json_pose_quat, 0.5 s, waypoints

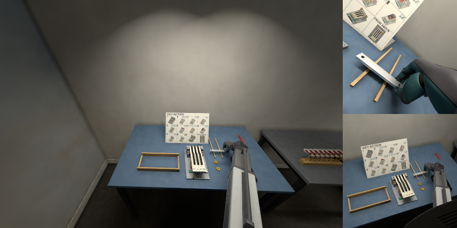R 710 -281 48, 6 -1 -100, 100 -1 7, 11, tips 15 35 121, 23 61 123, 7 61 122, -8 28 64, -17 31 56. Base. Camera 43 172 872, 83 2 -56, 3 -100 0
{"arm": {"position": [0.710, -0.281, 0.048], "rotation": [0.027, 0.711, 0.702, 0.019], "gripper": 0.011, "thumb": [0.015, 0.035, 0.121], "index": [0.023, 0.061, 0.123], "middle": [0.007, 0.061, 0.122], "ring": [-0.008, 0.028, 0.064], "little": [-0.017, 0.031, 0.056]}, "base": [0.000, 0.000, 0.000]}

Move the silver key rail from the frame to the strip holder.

{"arm": {"position": [0.710, -0.280, 0.046], "gripper": 0.000, "thumb": [0.023, 0.077, 0.092], "index": [0.019, 0.035, 0.112], "middle": [0.004, 0.037, 0.109], "ring": [-0.009, 0.029, 0.063], "little": [-0.017, 0.031, 0.057]}}
